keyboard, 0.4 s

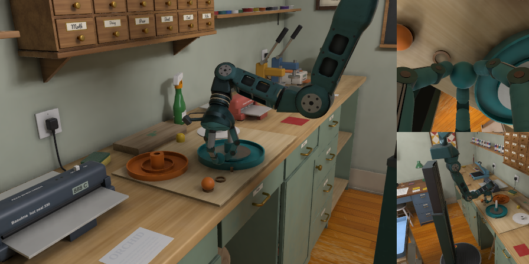R 46 431 1020, 0 100 0, 44 0 90, 32, tips 0 -23 152, 22 12 152, -21 12 152. Base. Camera 502, -1 33 95, 100 4 0

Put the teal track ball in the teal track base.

> a3 r5 w56 e8 x15
